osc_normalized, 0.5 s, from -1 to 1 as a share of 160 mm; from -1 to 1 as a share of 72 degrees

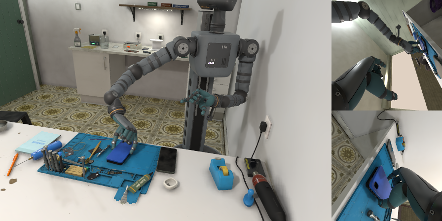R 451 -488 22, 56 -27 -78, 46 89 2, 43, tips 15 7 125, 14 85 126, 6 45 63, -10 43 56, -22 42 51. L 383 -197 168, 85 -53 4, 51 80 -33, 60, tips 15 4 124, 15 -97 125, 6 -43 74, -10 -40 66, -21 -39 60. Camera 1206 -467 558, -88 17 -43, 16 99 5

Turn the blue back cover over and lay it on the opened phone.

[-0.004, -0.001, -0.037, 0.000, 0.000, 0.000, 0.43, 0.000, 0.000, 0.000, 0.000, 0.000, 0.000, 0.000, 0.000, 0.000, 0.000, 0.000, 0.000, 0.000, 0.000, 0.000, 0.000, 0.000, 0.000, 0.000, 0.000, 0.000, -0.25, 0.000, 0.000, 0.000, 0.000, 0.000, 0.000, 0.000, 0.000, 0.000, 0.000, 0.000, 0.000, 0.000, 0.000, 0.000]
